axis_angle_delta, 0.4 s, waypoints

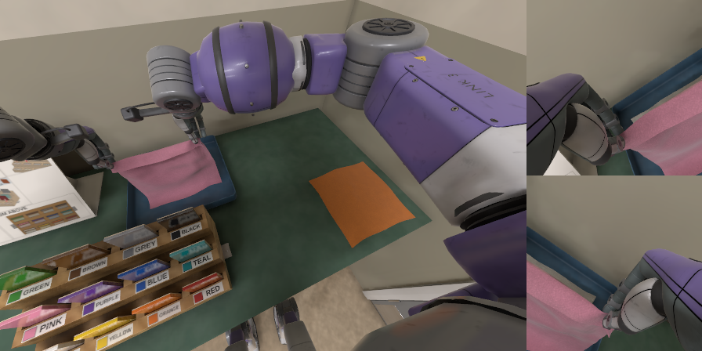R 536 71 213, 1 0 -100, 99 15 1, 0, tips 14 39 125, 20 52 126, 4 50 126, -13 47 122. L 504 281 203, 0 0 -100, -99 -16 0, 0, tips 16 -42 122, 20 -56 124, 4 -54 124, -12 -52 122. Base. Head -15 55. Camera 140 -19 543, 56 -15 -82, -26 -97 0

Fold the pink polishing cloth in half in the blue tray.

right position: 2.0 0.3 -1.7; rotation: 0.64 -0.01 0.77 0.3; thumb: 0.3 2.1 -0.8; index: 0.0 -1.2 -0.4; middle: 0.0 -0.5 -0.2; ring: 0.0 0.0 0.0
left position: 2.1 0.4 -1.7; rotation: 0.21 -0.97 0.15 0.2; thumb: 0.1 -1.0 -0.4; index: 0.0 0.8 -0.3; middle: 0.0 0.2 -0.1; ring: 0.0 0.0 0.0
head: 0.1 0.0
